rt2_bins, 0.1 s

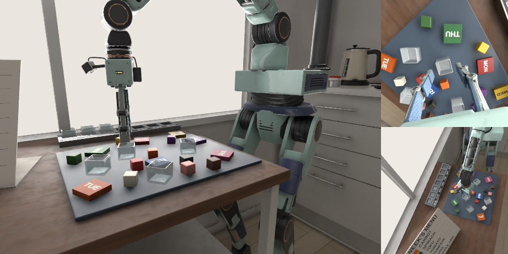R 590 -87 83, -1 0 -100, -51 -86 0, 62. Base. Camera 868 475 235, -66 -72 -23, -74 68 0

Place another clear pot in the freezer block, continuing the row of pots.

0 128 128 126 128 128 128 141 128 128 128
